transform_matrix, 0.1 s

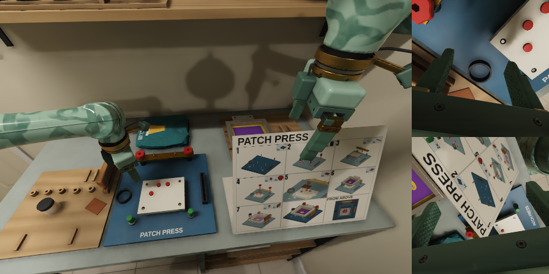R 397 -186 325, 0 0 -100, -99 17 0, 110. L 440 239 107, 2 -1 -100, -81 -59 -1, 65. Base. Camera 150 2 550, 71 1 -71, 2 -100 0
right matrix: -0.168 -0.986 0.002 0.397 -0.986 0.168 -0.002 -0.186 0.002 -0.002 -1.000 0.325; gripper: 0.110
left matrix: 0.586 -0.810 0.015 0.440 -0.810 -0.586 -0.009 0.239 0.016 -0.007 -1.000 0.107; gripper: 0.065
base: 0.000 0.000 0.000

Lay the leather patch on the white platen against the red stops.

right matrix: -0.168 -0.986 0.002 0.396 -0.986 0.168 -0.003 -0.186 0.002 -0.003 -1.000 0.325
left matrix: 0.712 -0.702 0.007 0.413 -0.702 -0.712 -0.007 0.277 0.010 0.000 -1.000 0.106
